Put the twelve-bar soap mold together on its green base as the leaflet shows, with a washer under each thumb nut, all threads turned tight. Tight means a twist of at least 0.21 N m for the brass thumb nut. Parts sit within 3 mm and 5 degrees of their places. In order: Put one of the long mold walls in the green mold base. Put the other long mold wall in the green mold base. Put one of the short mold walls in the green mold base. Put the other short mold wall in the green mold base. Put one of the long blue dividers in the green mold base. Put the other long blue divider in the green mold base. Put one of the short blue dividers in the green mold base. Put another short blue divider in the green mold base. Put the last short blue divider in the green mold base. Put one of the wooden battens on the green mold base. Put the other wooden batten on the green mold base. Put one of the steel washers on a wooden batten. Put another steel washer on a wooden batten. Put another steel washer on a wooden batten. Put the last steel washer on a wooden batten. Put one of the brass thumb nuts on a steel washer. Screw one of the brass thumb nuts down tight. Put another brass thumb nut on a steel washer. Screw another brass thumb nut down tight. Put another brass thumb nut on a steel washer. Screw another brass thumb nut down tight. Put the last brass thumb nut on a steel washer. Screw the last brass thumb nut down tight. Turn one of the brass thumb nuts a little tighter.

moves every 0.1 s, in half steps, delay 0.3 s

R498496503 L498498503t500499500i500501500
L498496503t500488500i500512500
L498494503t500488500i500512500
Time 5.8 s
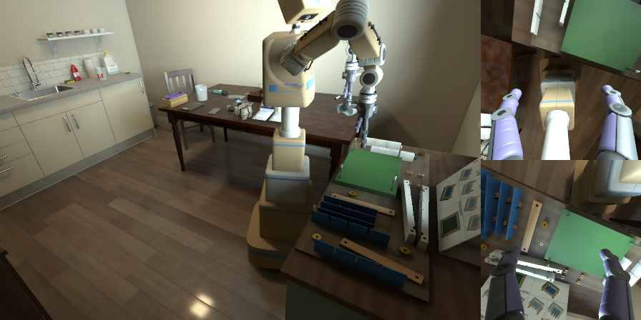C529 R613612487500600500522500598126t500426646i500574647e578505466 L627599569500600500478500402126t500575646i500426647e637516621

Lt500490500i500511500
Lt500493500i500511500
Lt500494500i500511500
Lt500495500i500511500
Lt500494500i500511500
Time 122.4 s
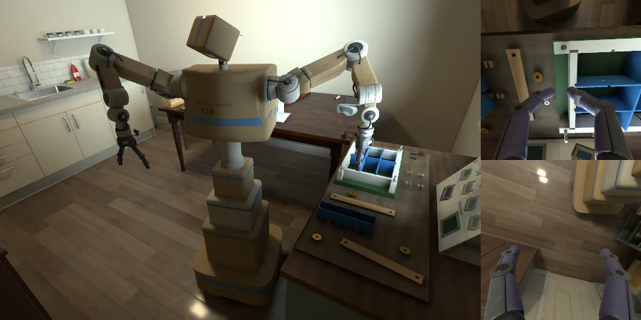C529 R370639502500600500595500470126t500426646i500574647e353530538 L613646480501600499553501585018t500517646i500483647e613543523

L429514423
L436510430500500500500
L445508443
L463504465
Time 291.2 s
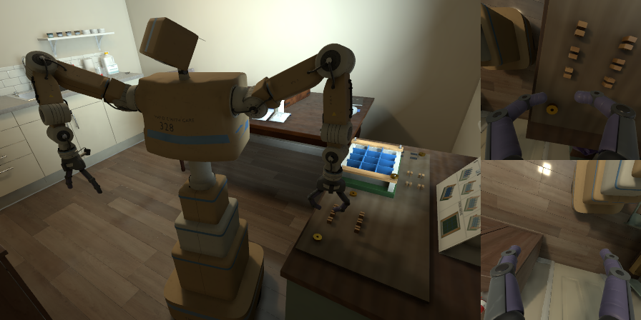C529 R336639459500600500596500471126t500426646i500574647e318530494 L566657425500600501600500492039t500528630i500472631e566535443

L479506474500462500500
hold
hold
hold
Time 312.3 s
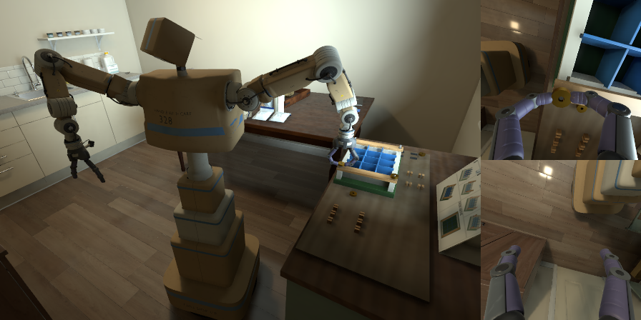C529 R330639478500600500596500471126t500426646i500574647e312530513 L603651497500600500587500451022t500520629i500482630e569539478

L502496501500616500500
L502498501498618499500
L502496501498616499500
L502496501500618500500
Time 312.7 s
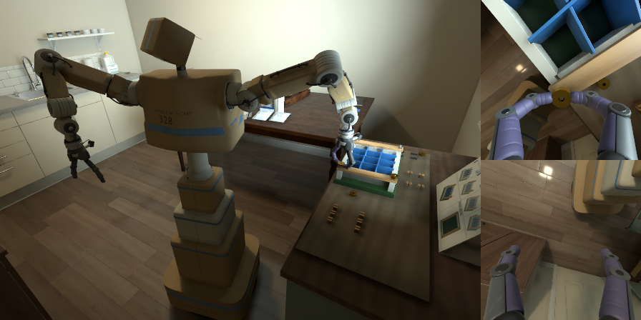C529 R330639478500600500596500471126t500426646i500574647e312530513 L603651497500600500522500402022t500520629i500482630e569542474

L502498501500616500500
L501496503500616500500
L501496503500618500500
L499498502500618500500
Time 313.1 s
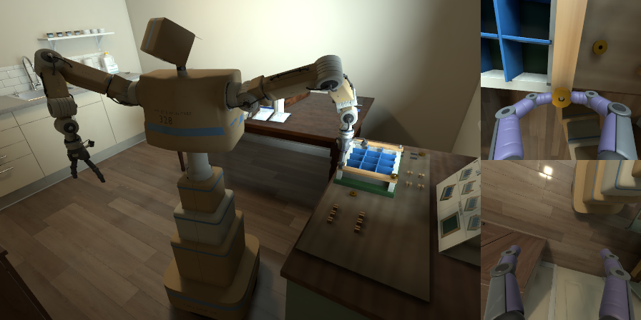C529 R330639478500600500596500471126t500426646i500574647e312530513 L603651497500600500442500419022t500521629i500482630e569545471

L499496502500616500500
L499496502500610500500
L499498502500568500500
L499496502500528500500
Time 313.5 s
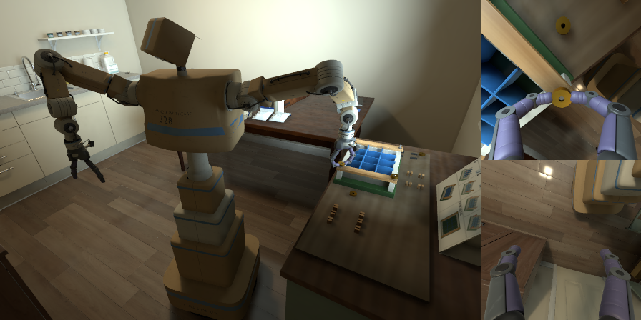C529 R330639478500600500596500471126t500426646i500574647e312530513 L603651497500600500400500491022t500521629i500482630e569548468

hold
hold
L498496503500498500500t500491496i500515492
L498496503500488500500t500497499i500506498
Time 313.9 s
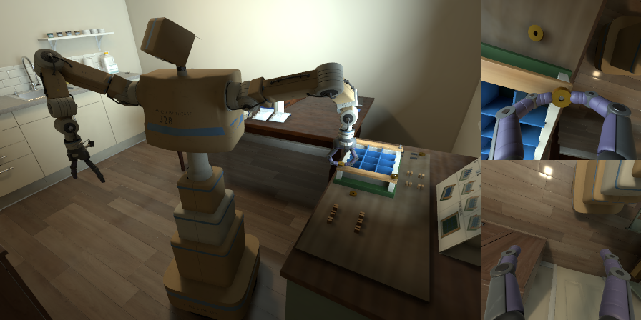C529 R330639478500600500596500471126t500426646i500574647e312530513 L603651497500600500402500522022t500521629i500482630e569549468

L499496502498450499500t500501500i500499500
L499498502498408499500t500503500i500497500
L499498502498388499500t500505500i500496499
L498498503500380500500t500506501i500493500
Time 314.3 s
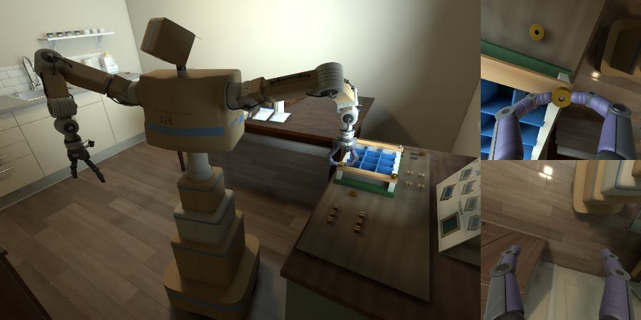C529 R330639478500600500596500471126t500426646i500574647e312530513 L603651497501600500400501506024t500522630i500481631e569549468

L499496504499380502500t500503500e500492507
L501496503498380499500i500497500
L499498502500380500500t500499500i500499500
L497498501500380500500
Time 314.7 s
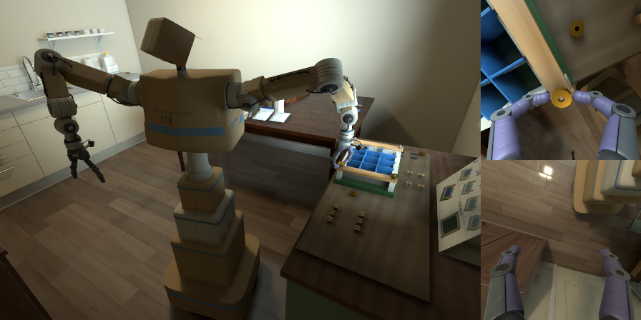C529 R330639478500600500596500471126t500426646i500574647e312530513 L603651497500600500429500429036t500528630i500475630e569546470

L499496502498382499500
L498496503498380499500
L499496504500378500500
L499498502500380500500
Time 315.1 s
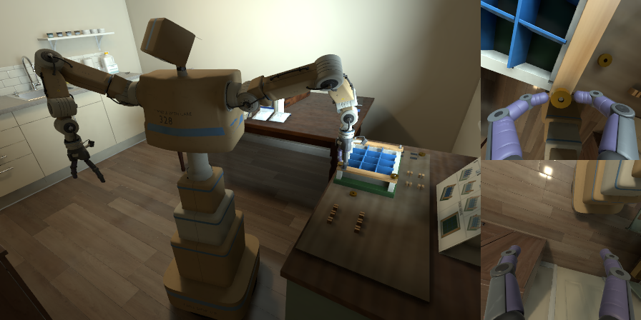C529 R330639478500600500596500471126t500426646i500574647e312530513 L603651497501600500508500400036t500527630i500474630e569543473

L499498502500380500500
L499496502500380500500
L499496502498380499500
L499498502498382499500
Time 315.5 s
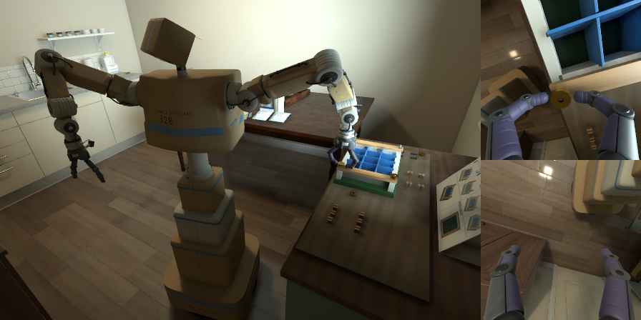C529 R330639478500600500596500471126t500426646i500574647e312530513 L603651497501600500582500443036t500527630i500474630e569540477

L501498503500380500500
L499496502499378502500
L499496502500380500500
L499496502500382500500e500490522
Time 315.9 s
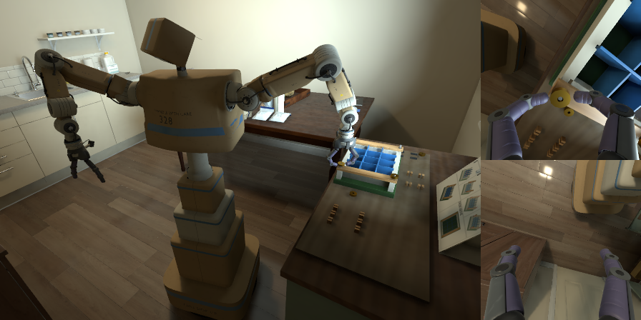C529 R330639478500600500596500471126t500426646i500574647e312530513 L603651497501600500596499527036t500527630i500474630e569537482

L498498503500382500500
L499498502498382499500
L499498502498382499500
L499496502500380500500
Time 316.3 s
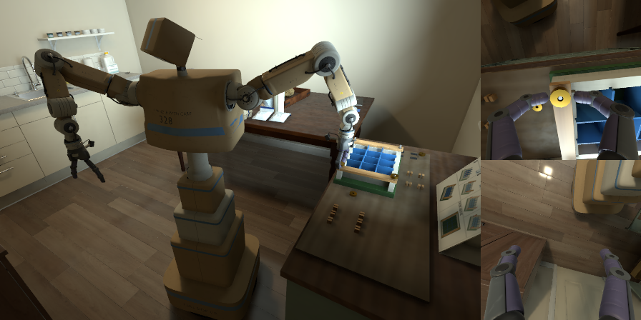C529 R330639478500600500596500471126t500426646i500574647e312530513 L603651497500600500540500592036t500527630i500474630e569535488

L499496502500380500500
L499498502500380500500e499498526
L498498503498382499500
L499498502498390499500
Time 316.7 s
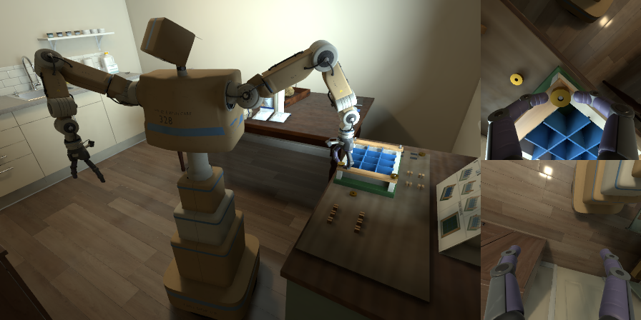C529 R330639478500600500596500471126t500426646i500574647e312530513 L603651497501600500455500589036t500527630i500474630e569533495

L501496503499428502500
L501496503
L498498503500496500500
hold
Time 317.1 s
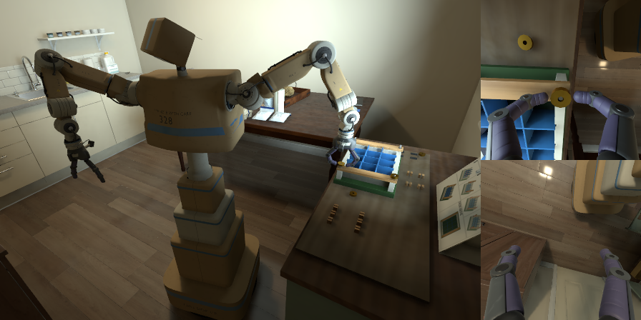C529 R330639478500600500596500471126t500426646i500574647e312530513 L603651497500600500407500536036t500527630i500474630e569534500

hold
Lt500495500i500505500
hold
Lt500496500i500505500
Lt500498500i500505500
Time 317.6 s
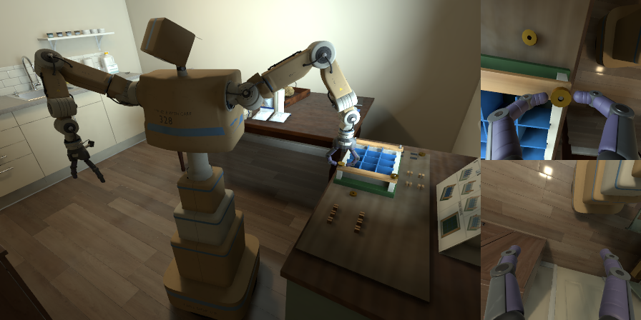C529 R330639478500600500596500471126t500426646i500574647e312530513 L603651497500600500406500534036t500526630i500474630e569534501

Lt500500499i500504499
Lt500495497i500511495
Lt500490494i500517490
L499496502t500489494i500518489
L499496502500508500500t500488494i500520490
L497496501500548500500
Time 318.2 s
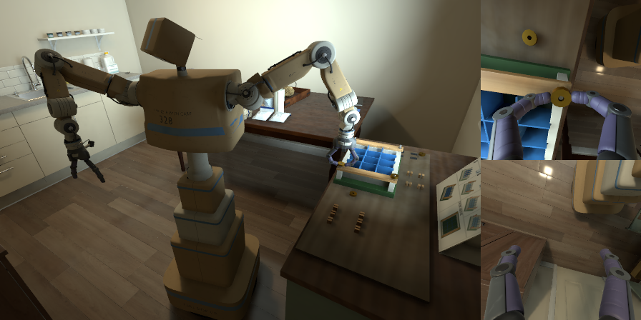C529 R330639478500600500596500471126t500426646i500574647e312530513 L603651497500600500406500535025t500522629i500480630e569534501

L497494501500592500500t500491497i500514494
L498496503500614500500
L498496503500622500500t500490495i500516492e500500461
L498496503500622500500t500489494i500518490
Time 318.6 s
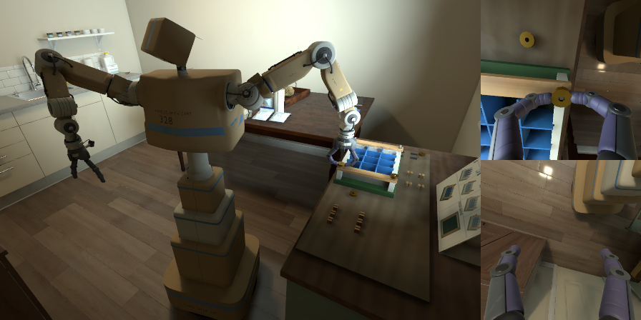C529 R330639478500600500596500471126t500426646i500574647e312530513 L603652496500600500417500555022t500521629i500482629e569533498

L499496504500624500500t500488494
L499496504500622500500
L499496504500622500500
L499496504498622499500
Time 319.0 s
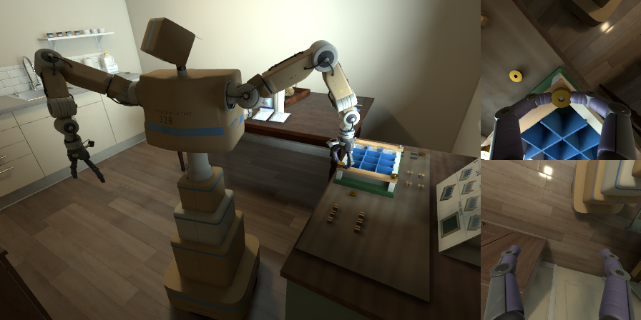C529 R330639478500600500596500471126t500426646i500574647e312530513 L603651496500600500489500599022t500520629i500482630e570534491

L501496503498620499500
L501496503501622498500
L501496503501622498500
L501496503500624500500e500516468
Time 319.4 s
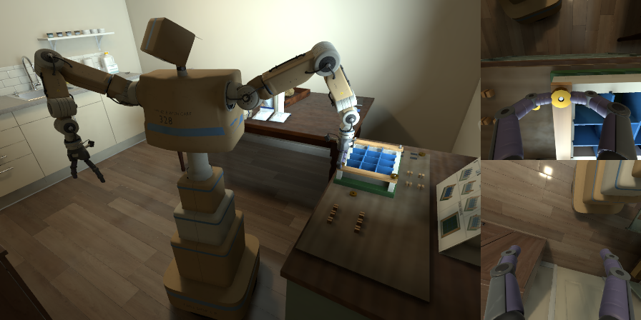C529 R330639478500600500596500471126t500426646i500574647e312530513 L603651496500600500570500572022t500520629i500481630e570536485

L501496503500622500500
L501496503500620500500
L501496503498620499500
L501496503498622499500
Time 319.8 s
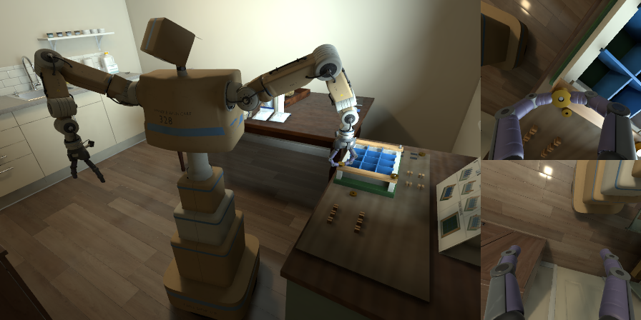C529 R330639478500600500596500471126t500426646i500574647e312530513 L603652497500600500600500490022t500520629i500481630e569539478

L501496503500620500500
L501496503500620500500
L501496503500620500500
L501496503500622500500
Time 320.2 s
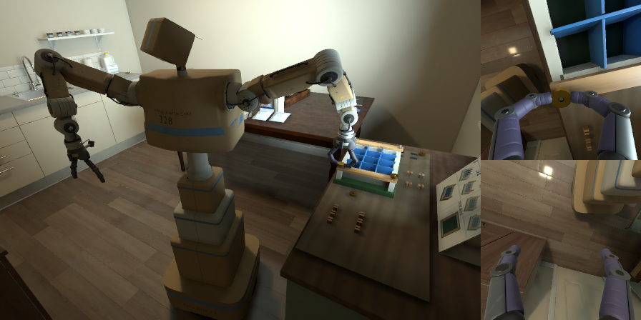C529 R330639478500600500596500471126t500426646i500574647e312530513 L603652497500600500556500417022t500520629i500481630e569542474

L501496503500622500500
L499496502500622500500
L499496502500620500500
L501496503500622500500
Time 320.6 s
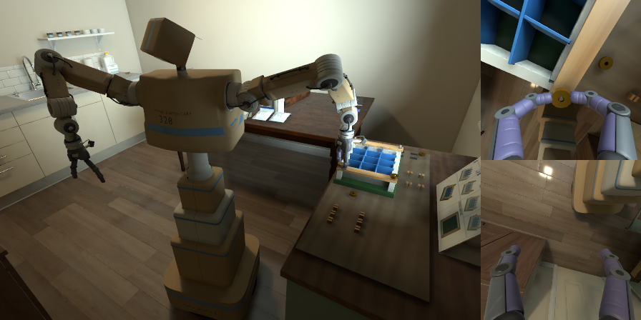C529 R330639478500600500596500471126t500426646i500574647e312530513 L603652497500600500472500404022t500520630i500482630e569545471

L501496503500622500500
L501496503500622500500
L499496502500612500500
L501496503500574500500
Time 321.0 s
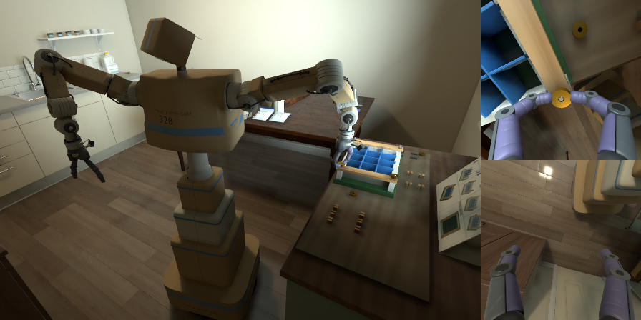C529 R330639478500600500596500471126t500426646i500574647e312530513 L603652497500600500408500461022t500520630i500482630e569548469

hold
L499496504500504500500
hold
hold
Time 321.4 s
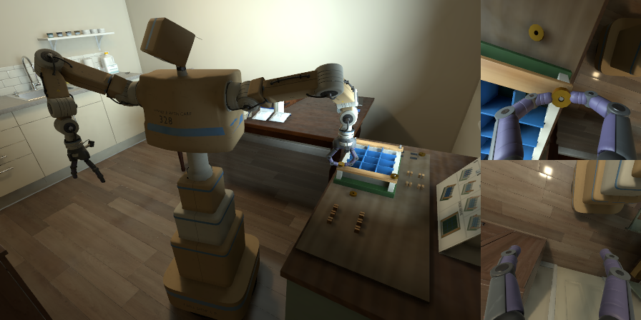C529 R330639478500600500596500471126t500426646i500574647e312530513 L603652497500600500403500524022t500520630i500482630e569550467

Lt500491496i500514493
L501496503500488500500t500497499i500505498
L501496503498448499500t500501500i500499500
L499496502498408499500t500503500i500497500
L498498503500388500500t500504500i500496500
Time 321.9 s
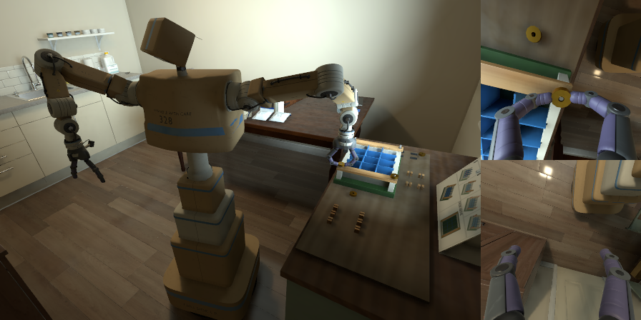C529 R330639478500600500596500471126t500426646i500574647e312530513 L603652497500600500403500524022t500520630i500482630e569550467

L499498502499382502500t500505500i500494500
L499498502498380499500t500504500
L499498502498380499500t500501500
L498496503500378500500i500499500
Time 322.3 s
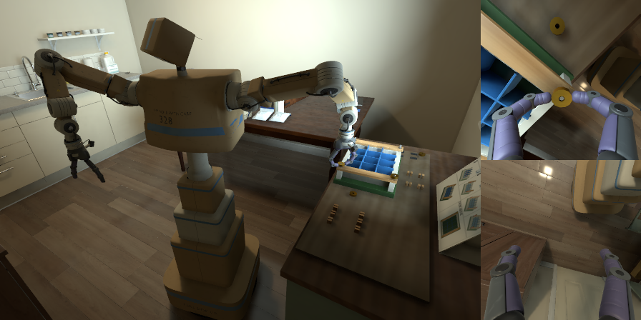C529 R330639478500600500596500471126t500426646i500574647e312530513 L603652497500600500409500459030t500525630i500478630e569547469

L498496503500378500500
L499496502500380500500
L499498502500382500500
L499498502498378499500
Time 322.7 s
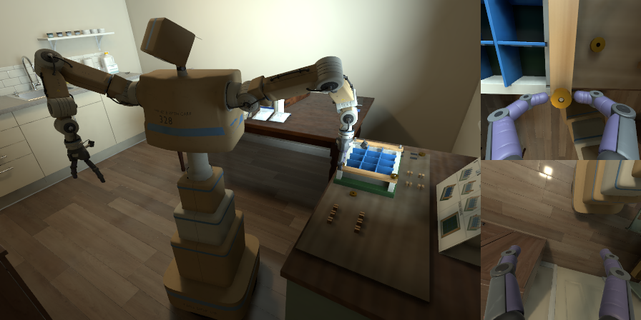C529 R330639478500600500596500471126t500426646i500574647e312530513 L603652497500600500473500404036t500527630i500474630e569544472

L499496502498378499500
L498496503500382500500e499488512
L499498502500380500500
L499498502500378500500
